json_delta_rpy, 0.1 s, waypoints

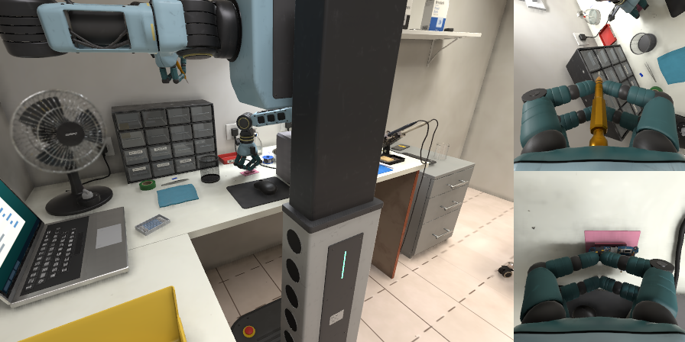R 466 -48 769, 0 -1 -100, 13 -99 1, 0, tips 19 -8 109, 19 9 109, -19 6 108, -19 -5 108. L 460 200 1170, 55 -42 -72, -57 44 -69, 4, tips 19 10 109, 19 -11 109, -19 -5 108, -19 6 107. Base. Camera -504 394 1214, 82 -41 -39, -45 -89 -2

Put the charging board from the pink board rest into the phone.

{"right": {"position": {"x": -0.2, "y": 0.2, "z": 83.1}, "rotation": {"roll": 0.9, "pitch": -6.3, "yaw": 8.9}, "thumb": {"thumb_x": 0.0, "thumb_y": 5.9, "thumb_z": -4.0}, "index": {"index_x": 0.0, "index_y": -9.0, "index_z": -7.0}, "middle": {"middle_x": 0.0, "middle_y": -6.8, "middle_z": -4.9}, "ring": {"ring_x": 0.0, "ring_y": 6.8, "ring_z": -4.9}}, "left": {"position": {"x": -0.2, "y": -0.4, "z": 0.1}, "grip": 0.00, "thumb": {"thumb_x": 0.0, "thumb_y": -5.8, "thumb_z": -4.0}, "index": {"index_x": 1.0, "index_y": 8.1, "index_z": -5.1}, "middle": {"middle_x": 0.0, "middle_y": 5.7, "middle_z": -3.9}, "ring": {"ring_x": 0.0, "ring_y": -5.7, "ring_z": -3.8}}, "base": {"forward": 0.2, "left": 0.5, "turn_left": 0.0}}
